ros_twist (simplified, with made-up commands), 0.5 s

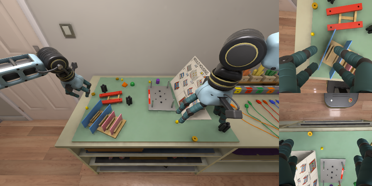R 358 -201 301, 0 0 -100, 0 100 0, 112, tips 19 -66 131, 19 66 131, -19 66 131, -19 -66 131. L 548 295 230, 32 2 -95, 8 -100 0, 29, tips 19 22 131, 19 -22 131, -19 -22 131, -19 23 132. Base. Head 0 43. Camera 136 1 608, 73 1 -68, 1 -100 0

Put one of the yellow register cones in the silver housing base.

right_twist: {linear: {x: 0.000, y: 0.000, z: 0.000}, angular: {x: 0.00, y: 0.00, z: 0.00}}
right_gripper: {position: 0.112}
right_thumb: {thumb_x: 0.000, thumb_y: 0.000, thumb_z: 0.000}
right_index: {index_x: 0.000, index_y: 0.000, index_z: 0.000}
right_middle: {middle_x: 0.000, middle_y: 0.000, middle_z: 0.000}
right_ring: {ring_x: 0.000, ring_y: 0.000, ring_z: 0.000}
left_twist: {linear: {x: 0.119, y: 0.109, z: -0.163}, angular: {x: 0.04, y: -0.39, z: 0.08}}
left_gripper: {position: 0.028}
left_thumb: {thumb_x: 0.000, thumb_y: 0.000, thumb_z: 0.000}
left_index: {index_x: 0.000, index_y: 0.000, index_z: 0.000}
left_middle: {middle_x: 0.000, middle_y: 0.000, middle_z: 0.000}
left_ring: {ring_x: 0.000, ring_y: 0.000, ring_z: 0.000}
cmd_vel: {linear: {x: 0.000, y: 0.000}, angular: {z: 0.000}}
head: {pan: 0.00, tilt: 0.00}
